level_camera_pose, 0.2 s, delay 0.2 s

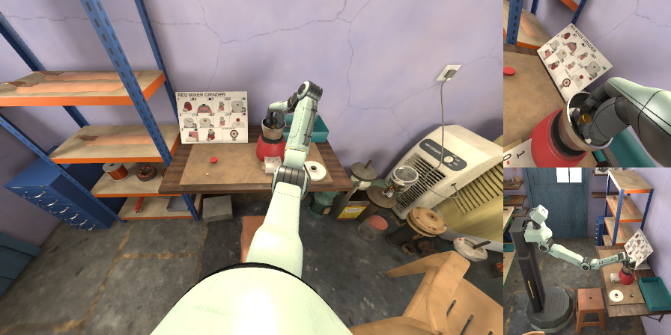R 111 465 735, -7 99 11, -54 -13 83, 17, tips 20 38 148, 31 73 150, 8 76 150, -14 48 78. Base. Head 0 46. Camera 665, 0 72 69, 100 0 0
R528616434493599511446487583017t500500500i500500500m500500500r500500500 B500500500 E500500

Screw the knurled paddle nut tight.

R527616434500599513499487599002t501508498i499494498m500495498r500500494 E499500
